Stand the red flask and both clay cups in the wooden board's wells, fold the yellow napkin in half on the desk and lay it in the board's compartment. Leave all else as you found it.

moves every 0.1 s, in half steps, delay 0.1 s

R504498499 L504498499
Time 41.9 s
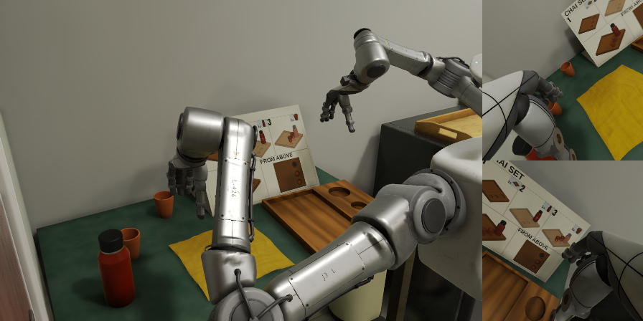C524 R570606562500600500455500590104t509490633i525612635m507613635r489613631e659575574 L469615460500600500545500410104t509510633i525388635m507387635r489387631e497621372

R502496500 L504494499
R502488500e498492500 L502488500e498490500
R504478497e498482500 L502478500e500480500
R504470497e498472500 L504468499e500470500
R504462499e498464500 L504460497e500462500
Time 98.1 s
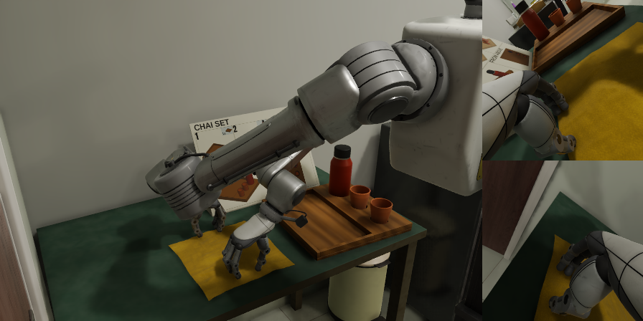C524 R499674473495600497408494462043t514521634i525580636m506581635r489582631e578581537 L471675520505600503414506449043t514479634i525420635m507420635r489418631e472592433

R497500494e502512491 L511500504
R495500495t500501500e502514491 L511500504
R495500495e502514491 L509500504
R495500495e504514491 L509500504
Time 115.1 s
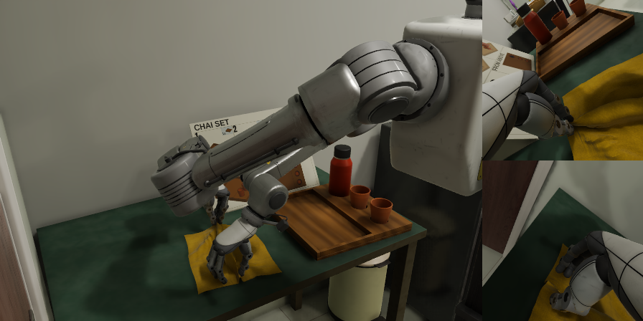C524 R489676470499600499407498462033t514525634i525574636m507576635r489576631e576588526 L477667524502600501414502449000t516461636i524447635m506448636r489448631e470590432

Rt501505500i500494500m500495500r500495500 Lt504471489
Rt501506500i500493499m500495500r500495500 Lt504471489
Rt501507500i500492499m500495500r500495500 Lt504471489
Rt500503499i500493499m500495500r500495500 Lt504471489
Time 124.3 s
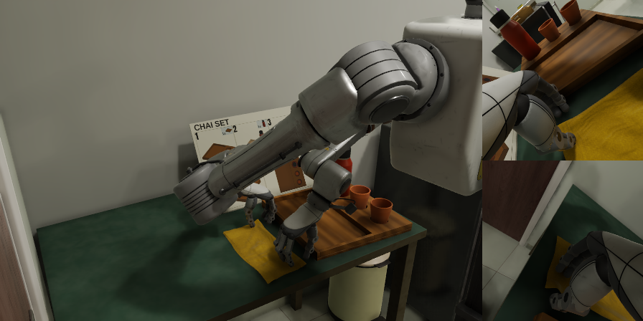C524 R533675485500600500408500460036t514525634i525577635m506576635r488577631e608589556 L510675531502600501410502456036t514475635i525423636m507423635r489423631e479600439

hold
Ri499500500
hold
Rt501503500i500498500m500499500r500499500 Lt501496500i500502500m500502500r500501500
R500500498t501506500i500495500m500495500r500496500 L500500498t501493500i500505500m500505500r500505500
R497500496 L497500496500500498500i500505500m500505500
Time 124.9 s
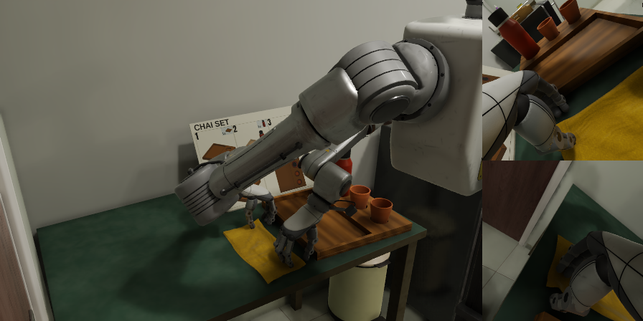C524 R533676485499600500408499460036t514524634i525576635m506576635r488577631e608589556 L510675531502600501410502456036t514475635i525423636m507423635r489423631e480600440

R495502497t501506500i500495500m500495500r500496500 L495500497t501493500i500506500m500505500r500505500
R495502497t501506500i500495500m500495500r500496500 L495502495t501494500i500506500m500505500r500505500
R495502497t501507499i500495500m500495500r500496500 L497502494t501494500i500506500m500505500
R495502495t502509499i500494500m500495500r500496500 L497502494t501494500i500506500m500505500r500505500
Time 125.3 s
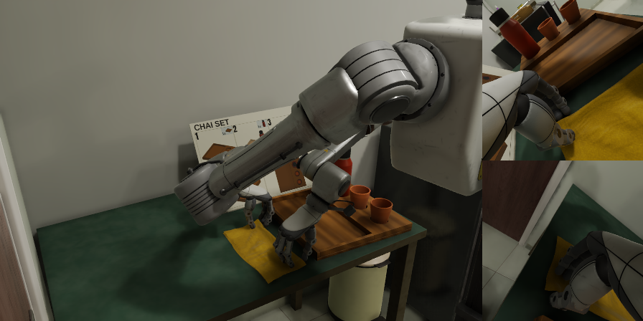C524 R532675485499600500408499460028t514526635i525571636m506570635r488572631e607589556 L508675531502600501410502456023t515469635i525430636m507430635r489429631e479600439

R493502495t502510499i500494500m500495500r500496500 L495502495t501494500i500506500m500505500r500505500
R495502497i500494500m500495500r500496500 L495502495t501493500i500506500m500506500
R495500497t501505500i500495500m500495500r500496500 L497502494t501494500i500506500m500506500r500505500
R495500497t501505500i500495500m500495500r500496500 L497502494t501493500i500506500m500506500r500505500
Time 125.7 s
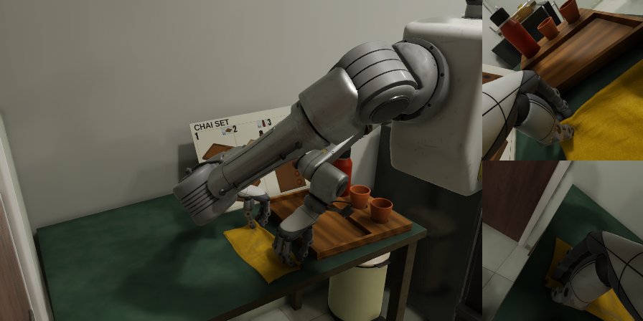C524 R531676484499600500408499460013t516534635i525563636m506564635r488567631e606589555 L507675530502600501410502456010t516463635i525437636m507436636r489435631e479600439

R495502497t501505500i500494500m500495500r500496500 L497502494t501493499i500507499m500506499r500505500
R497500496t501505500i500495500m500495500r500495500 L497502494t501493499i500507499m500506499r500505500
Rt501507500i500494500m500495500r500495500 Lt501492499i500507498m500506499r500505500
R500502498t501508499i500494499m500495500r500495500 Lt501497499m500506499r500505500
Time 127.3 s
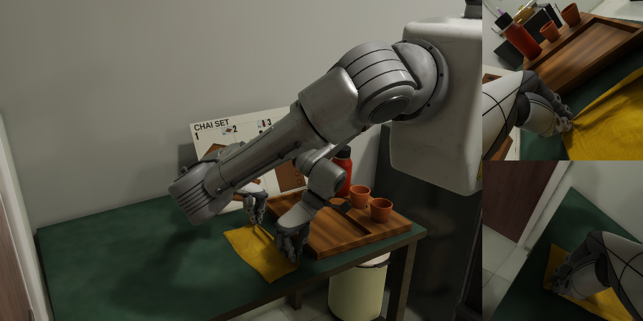C524 R529671484499600500408499460000t517543635i527554636m506551635r489551631e604587555 L506671529502600501410503456000t518455635i525443637m506444636r489449631e477598437

R502478500t503525490 L502478500t503477491
R502484500t503525490 L502482500t503477491e493488503
R502490500t503525490 Lt503477491
Rt503525490 L502496500t503477491
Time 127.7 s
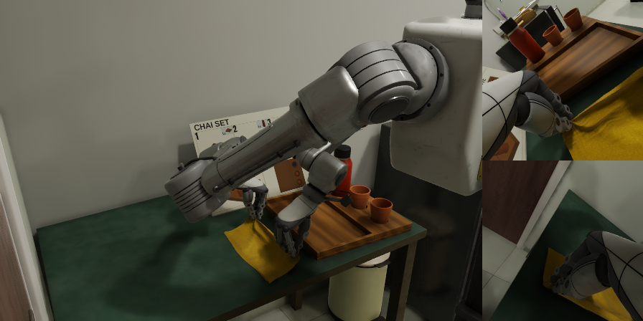C524 R529667483499600500408499460000t517543635i527554636m506551635r489551631e604585557 L506667529502600501410503456000t518455635i525443637m507444636r489449631e475596436

Rt503525490 Lt503477491
Rt503525490 Lt503477491
R502492498t503525490 L500490500500500502500t503477491
R497474494500500498500t503525490 L496474499499500504500t503477491
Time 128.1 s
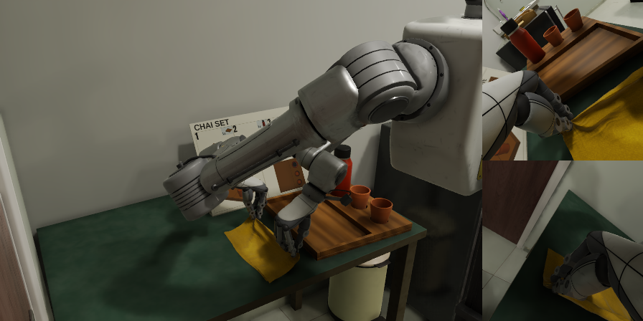C524 R529667484499600500408499460000t517543635i527554636m506551635r489551631e604585557 L506667529502600501410503456000t518455635i525443637m507444636r489449631e475595437

R491452494t503525490 L489452498499500504500t503477491
R484432491t503525490 L483430497t503477491
R482416491t503525490e478456510 L481416498t503477491
R485410495500502500500t503525490 L484412501t503477491
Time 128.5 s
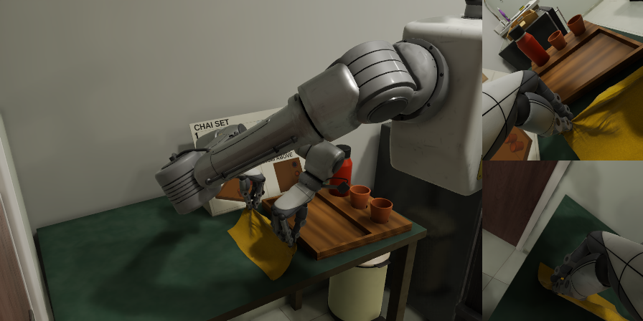C524 R526656482500600500408500460000t517543635i527554636m506551635r489551631e600579558 L502656529500600501410500456000t518455635i525443637m507444636r489449631e472591435

R497418505t503525490 L494418511498502500500t503477491
R512432518500502500500t503525490 L511430524t503477491
R529450533500502500500t503525490 L530446541t503477491
R546466548500504500500t503525490 L552462555500502500500t503477491
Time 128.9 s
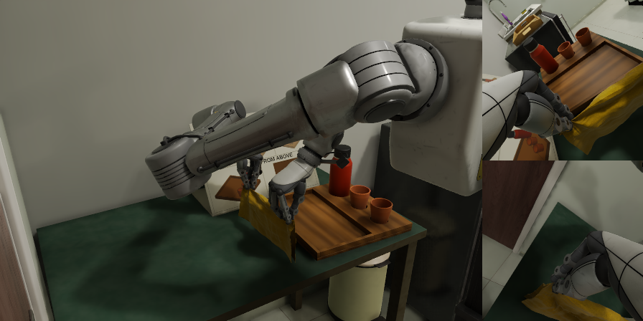C524 R526640485500600500408500461000t517543635i527554636m506551635r489551631e599570562 L502640532500600500410500457000t518455635i525443637m507444636r489449631e468583437

R558478558500504498500t503525490 L566476565500504500500t503477491
R566488565500504498500t503525490 L573486571500504500500t503477491
R565502563500504500500t503525490 L570500568500504500500t503477491
R561520553500504500500t503525490 L564518557t503477491
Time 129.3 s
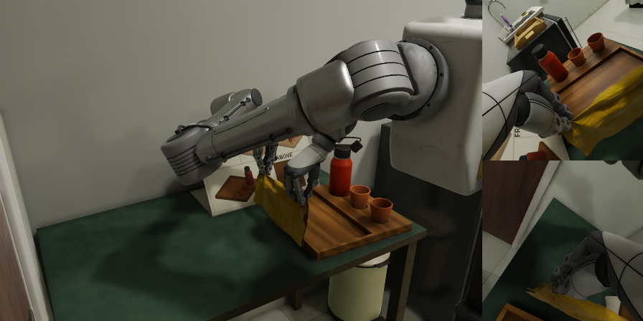C524 R538636497500600500407500464000t517543635i527554636m506551635r489551631e611563571 L515636546500600499409500459000t518455635i525443637m507444636r489449631e472583451

R557538540t503525490 L557536542502502502500t503477491
R548550527t503525490 L549548529t503477491
R544556518t503525490 L543554520t503477491
R544558516t503525490 L542554518t503477491
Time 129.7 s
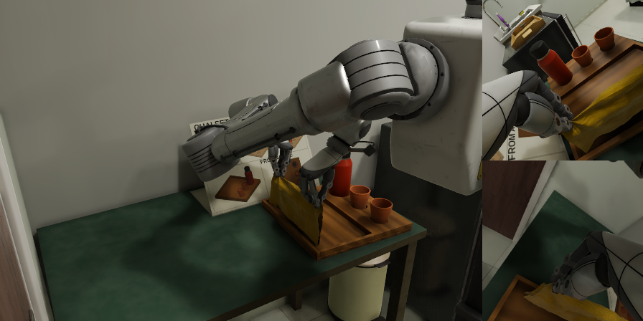C524 R548644506500600500406500465000t517543635i527554636m506551635r489551631e626564575 L527645554500600499408500461000t518455635i525443637m507444636r489449631e481587462

R546556515t503525490 L546550517t503477491e536520528
R549554519t503525490 L547548519t503477491
R549552519t503525490 L547546519t503477491
R549552519t503525490 L547546519t503477491
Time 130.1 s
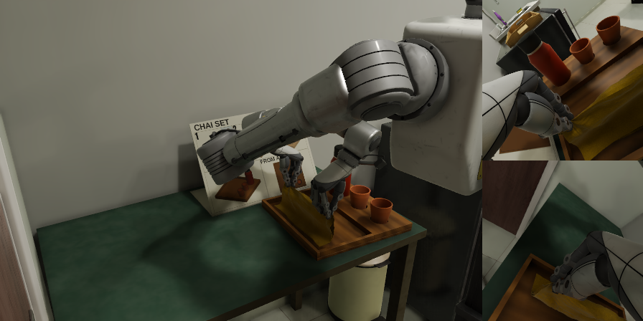C524 R558655510500600500406500465000t517543635i527554636m506551635r489551631e635569575 L536656558500600499408500460000t518455635i525442637m507444636r489449631e488592467

R548550517t503525490 L545546520t503477491
R546546515t503525490 L544544518t503477491
R542542514t503525490 L540540517t503477491
R535538512t503525490 L533532514t503477491
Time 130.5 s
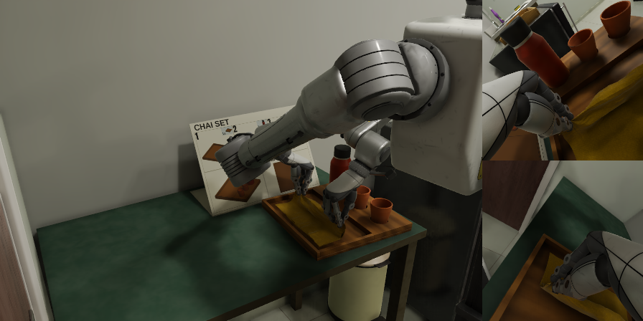C524 R567665514500600500406500465000t517543635i527554636m506551635r489551631e645572575 L545666563500600499408500460000t518455635i525442637m507444636r489449631e498596473

R531532510t503525490 L528526509t503477491
R524524506t503525490 L524520508t503477491
R517518503t503525490 L515514505t503477491
R510510500t503525490 Lt503477491
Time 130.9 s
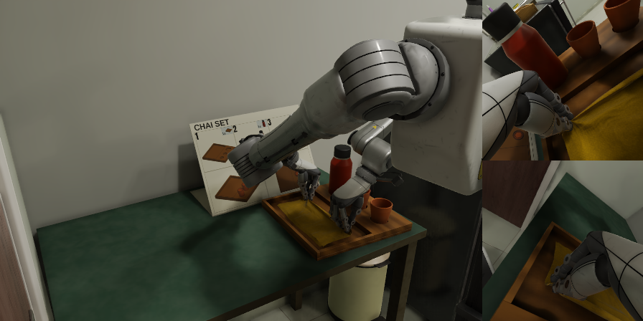C524 R573671517500600500406500465000t517543635i527554636m506552635r489551631e650573574 L551672565500600500408500460000t518455635i525442637m507444636r489449631e505599476

Rt503525490 Lt503477491
Rt503525490 Lt503477491
Rt503525490 L500498498t503477491
Rt502522491i495488495m500495497r500501500 Lt502479492i497514495m500505497r500499500
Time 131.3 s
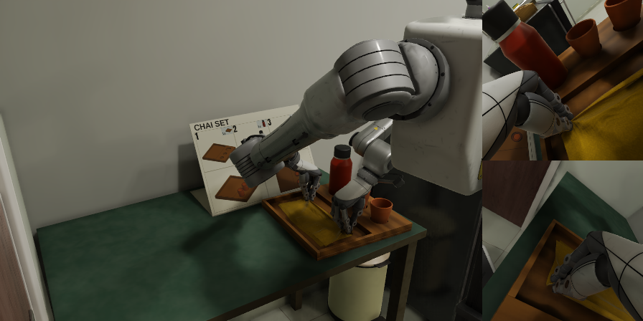C524 R573672517500600500406500465000t517543635i527554636m506552635r489551631e651574574 L552672565500600500408500460000t518455635i525442637m507444636r489449631e506599477

R499498496t501509496i498500499m500504499r500508501 L500496498t500492496i499502499m500497499r500491501
Rt499494498i499511500m500515500r500513500 L498494498t498508499i500491500m500488500r500486501
R499498496t498486499i499511499m500519500r500516500 Lt498515499i499486500m500485500r500484500
R499488496t497484500i499515499m500518500 L500486498t497517499i499487497m500487500r500490499
R500468498t498489501m500509500r500509500 L501468496t498511500i500491498m500494500r500492499
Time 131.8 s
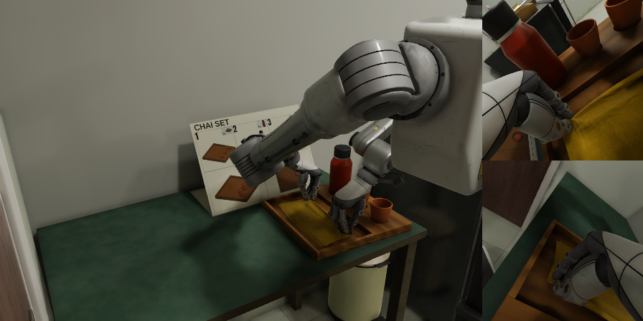C524 R573672517500600500406500465007t517539634i525562635m506564635r488563631e651574574 L551672566500600500408500460008t517460634i525437637m507434635r489436632e506599477

R502448498t499497500i500506500m500502500 L500446498t499504500i500497499r500495500
R501436494 L498434500
R502430491 L498428502
R504428487 L495430505
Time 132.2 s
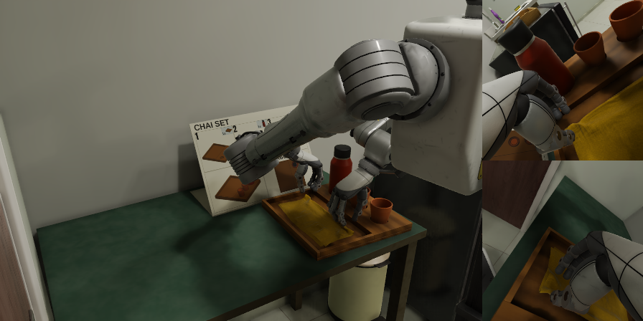C524 R574663517500600500406500465027t515529634i525572635m507572635r488572631e652568576 L551662566500600500408500460027t515471634i525428635m507428635r489428631e502596477

R505430485 L494430511
R507432482 L492430514
R507436482 L492434514
R507444482 L494442509
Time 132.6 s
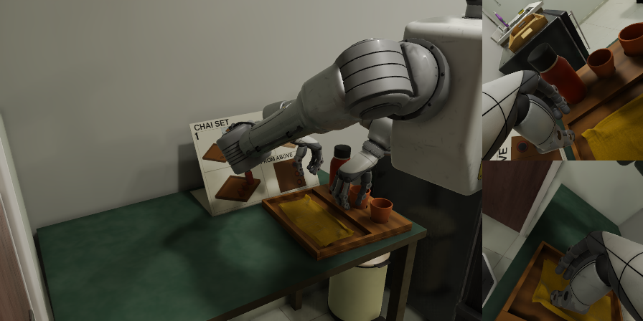C524 R575648514500600500406500465026t515529634i525572635m507572635r488572631e654560578 L550648568500600500408500460026t515471634i525428635m507428635r489428631e498590479

R505458485 L495458505e492474514
R502480491 L498480500
hold
hold
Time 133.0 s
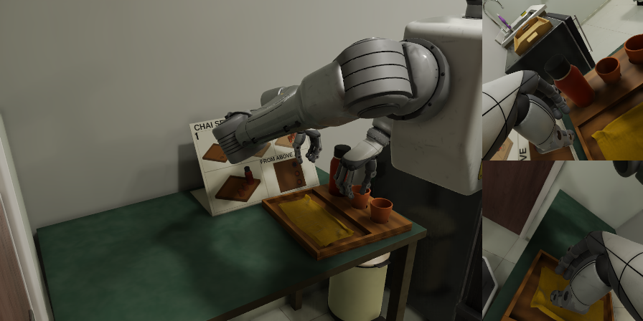C524 R576639512500600500406500465026t515529634i525572635m507572635r488572631e654555579 L549639570500600500408500460026t515471634i525428635m507428635r489428631e496585481

L500498498
hold
hold
R497498494 L499498494
L497498494
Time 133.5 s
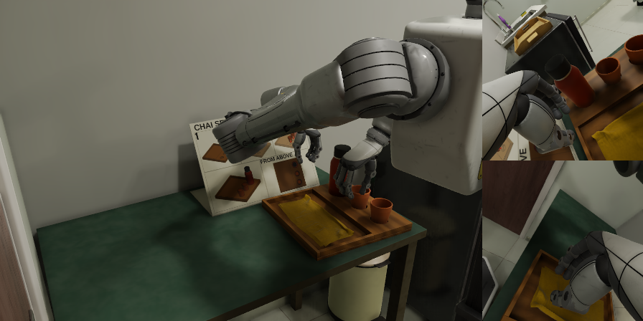C524 R576640512500600500406500465026t515529634i525572635m507572635r488572631e654555579 L549639570500600500408500460026t515471634i525428635m507428635r489428631e496585481

hold
hold
hold
hold
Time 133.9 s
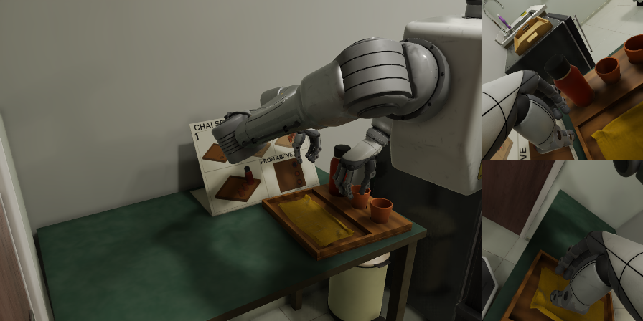C524 R575640512500600500406500465026t515529634i525572635m507572635r488572631e654556579 L549639570500600500408500460026t515471634i525428635m507428635r489428631e496585481

hold
hold
hold
hold
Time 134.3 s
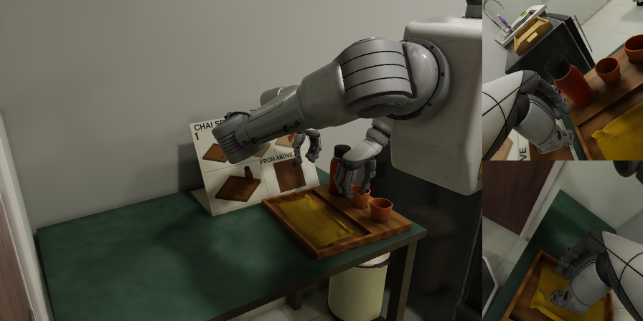C524 R575640512500600500406500465026t515529634i525572635m507572635r488572631e654556579 L549639570500600500408500460026t515471634i525428635m507428635r489428631e496585481

hold
hold
hold
hold
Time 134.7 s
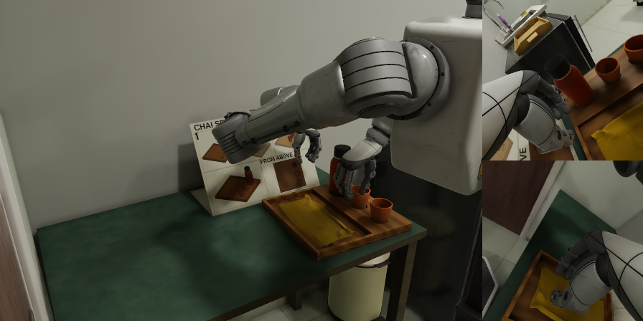C524 R575640512500600500406500465026t515529634i525572635m507572635r488572631e654556579 L549639570500600500408500460026t515471634i525428635m507428635r489428631e496585481

done
